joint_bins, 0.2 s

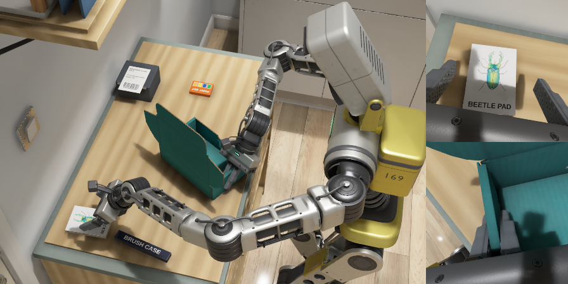R joints 68 25 -90 118 46 -60 38, 375 68 44, 30 53 -80, 87 -50 0, 9. L joints 84 37 -97 63 62 -42 41, 703 281 78, 69 1 -72, -1 -100 -3, 105. Torso joints 414. Base. Camera 146 1031 1452, 17 -61 -78, -96 -27 0

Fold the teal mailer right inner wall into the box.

121 94 136 101 99 89 182 14 126 120 130 117 120 125 145 243 128 128 128 128
